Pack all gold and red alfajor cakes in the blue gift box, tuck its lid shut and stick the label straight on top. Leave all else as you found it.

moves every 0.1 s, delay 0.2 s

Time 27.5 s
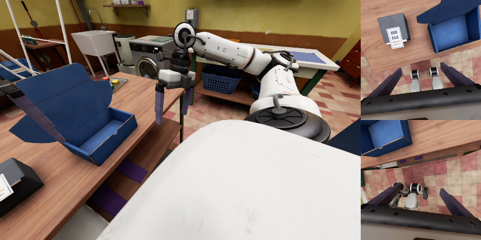C543 R495579338485596478566526570128e578536345 L426556278500600500554500584128e412504206 E443543

R493494496504494498500e484495506
R494493497505494497500e485494506
R496494498505495497500e488492504
R497494499505496497500e488491504
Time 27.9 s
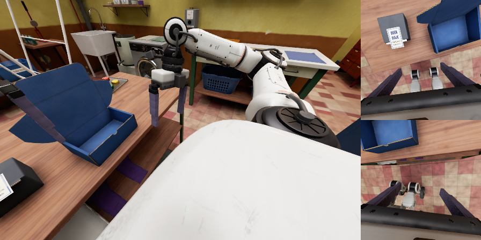C543 R492577335489598482561521577128e572535348 L425556278500600500554500584128e412504206 E443543

R497493500505497498500e490492503
R498494501505497498500e491491502
R499494502505498498500e492489501
R499494502504498498500e493490501
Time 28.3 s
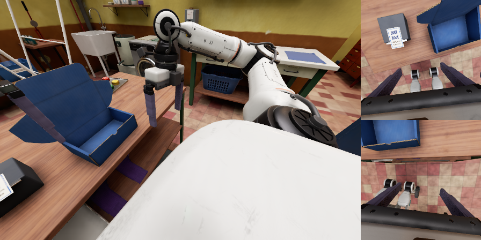C543 R491574335494599489557512582128e566531350 L425556278500600500554500584128e412503206 E443543

R500494502504498498500e494492501
R501495502504499498500e495494501
R501496502503499498500e496493500
R500497502503499499500
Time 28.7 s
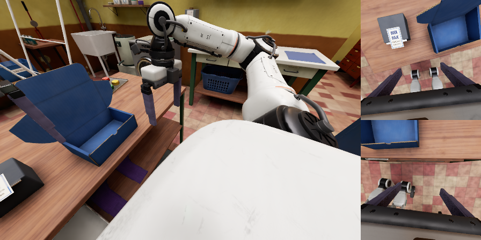C543 R491572336498600496554504584128e563527351 L426556278500600500554500584128e412504206 E443543

R500497501
R500498501501500499500
hold
R500500500
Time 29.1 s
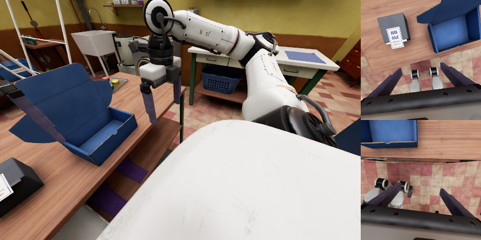C543 R491570337499600500554501584128e562525351 L425556278500600500554500584128e412504206 E443543

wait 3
B500500499
B500500494
B501500486
B502500478
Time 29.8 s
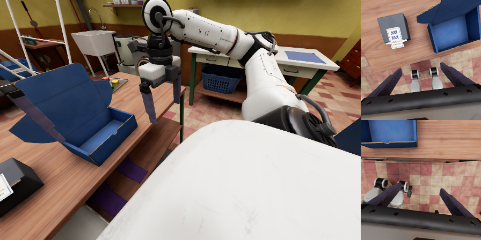C543 R491570337500600500554500584128e561524351 L425556278500600500554500584128e412503206 E443543

B503500471
R501500500 B503500464
L501500501 B503500457
B504500450
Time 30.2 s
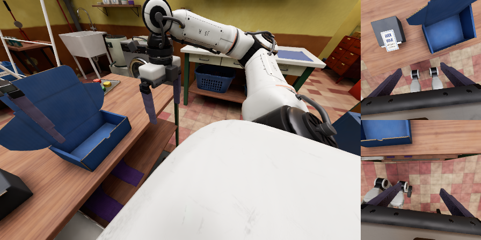C543 R491570337500600500554500584128e561524351 L425556278500600500554500584128e412504206 E443543

B504500444
R500500501 B505499439
B505499435
B505500431
